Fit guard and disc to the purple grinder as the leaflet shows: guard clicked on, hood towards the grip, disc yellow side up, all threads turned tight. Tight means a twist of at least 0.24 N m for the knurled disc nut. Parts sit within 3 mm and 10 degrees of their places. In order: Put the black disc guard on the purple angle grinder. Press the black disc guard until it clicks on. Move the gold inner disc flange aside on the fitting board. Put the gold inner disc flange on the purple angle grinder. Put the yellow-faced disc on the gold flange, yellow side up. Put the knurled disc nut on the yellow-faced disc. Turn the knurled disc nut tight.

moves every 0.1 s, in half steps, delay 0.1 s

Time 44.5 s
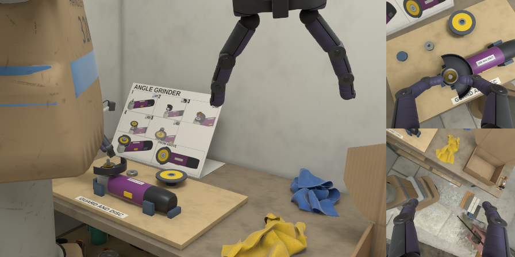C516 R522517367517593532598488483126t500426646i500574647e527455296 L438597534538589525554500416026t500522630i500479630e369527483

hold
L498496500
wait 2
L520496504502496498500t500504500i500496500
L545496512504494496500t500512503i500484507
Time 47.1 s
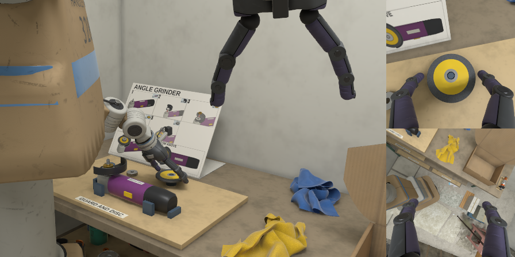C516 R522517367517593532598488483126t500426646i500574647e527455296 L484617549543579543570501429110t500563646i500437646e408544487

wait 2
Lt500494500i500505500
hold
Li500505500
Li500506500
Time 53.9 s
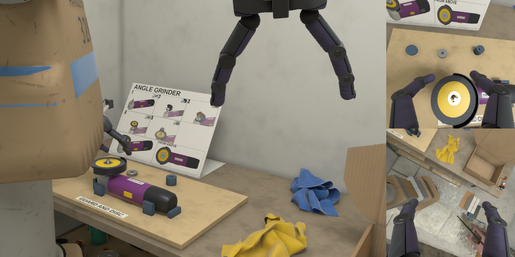C516 R522517367517593532598488483126t500426646i500574647e527455296 L443600548536585539585487449061t500545645i500467635e381536482

L525540550493494517500t500490489i500502498e582518543
L524540548496494518500t500491494i500502499e573504550
L520536542497494516500t500496501i500506498e560496547
L515530535497494512500t500502501i500501500
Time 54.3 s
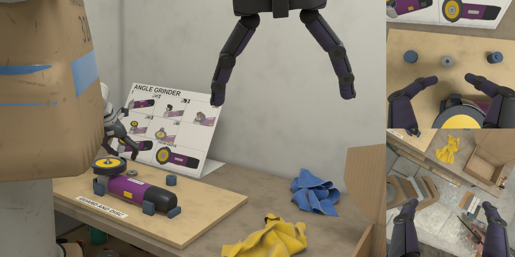C516 R522517367517593532598488483126t500426646i500574647e527455296 L448609560524590536588495452046t500532634i500470630e396538492

L510520523499496508500t500501495i500499501
L505512516499498506500t500498494
L503504506t500498497i500499500
Lt500498501i500505498
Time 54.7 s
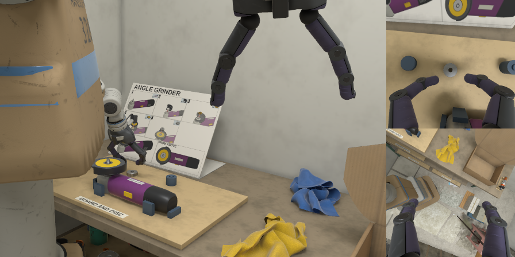C516 R522517367517593532598488483126t500426646i500574647e527455296 L450614565518592534589500454045t500532631i500471631e402537496

Lt500499500i500499500
Lt500499498
L500500500
L503514506t500500499
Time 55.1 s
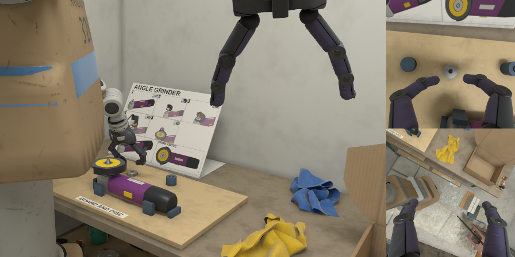C516 R522517367517593532598488483126t500426646i500574647e527455296 L450614565518592535589500454043t500531630i500471631e403537496

L505526512
L505532512
L503530508
L500526502
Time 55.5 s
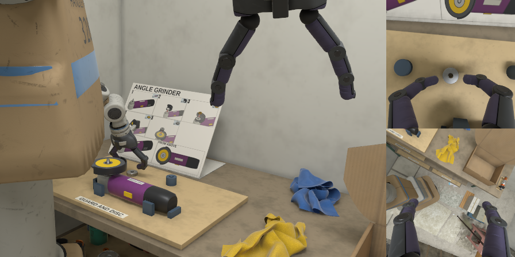C516 R522517367517593532598488483126t500426646i500574647e527455296 L451621567518592534589500454044t500531630i500470631e409537498

L498522498
L498514496502500500500
hold
hold
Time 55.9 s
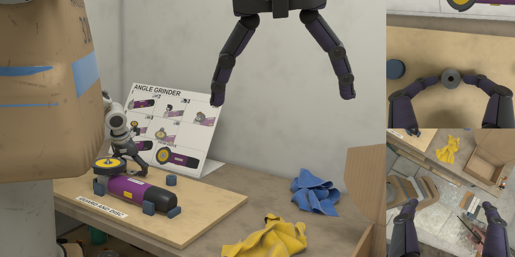C516 R522517367517593532598488483126t500426646i500574647e527455296 L451626568518592535589500454044t500531630i500470631e411537498

hold
L500496498t500494500i500505500
hold
Lt500495500i500505500
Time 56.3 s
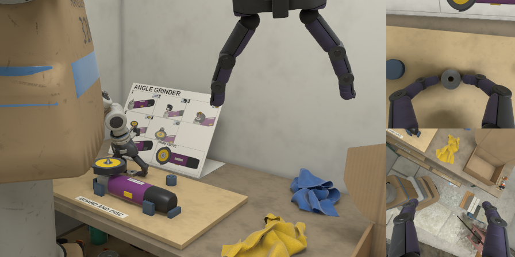C516 R522517367517593532598488483126t500426646i500574647e527455296 L452626568518592535589500454037t500526630i500473631e411537498

Lt500497500i500505500
Li500505500
Lt500500499i500504498
Lt500494497i500513494
Lt500488494i500521488
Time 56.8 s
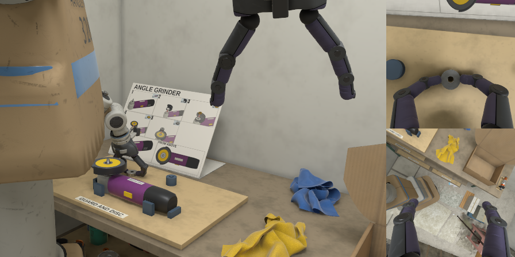C516 R522517367517593532598488483126t500426646i500574647e527455296 L451625568518592535589500454032t500525630i500476631e411537498

L500486498t500486492i500522487
L498472496t500484492i500523487
L495456490500504500500
L492442481500512500500t500484493
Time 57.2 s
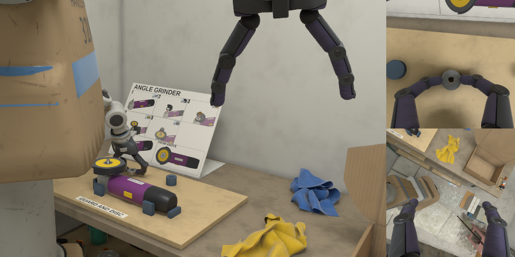C516 R522517367517593532598488483126t500426646i500574647e527455296 L451622567518592535589500454029t500524629i500478630e407537498

L487424469500522500500i500524487e441490493
L482406453500530500500e431486492
L474400436500534500500e430484486
L465408421498536500500
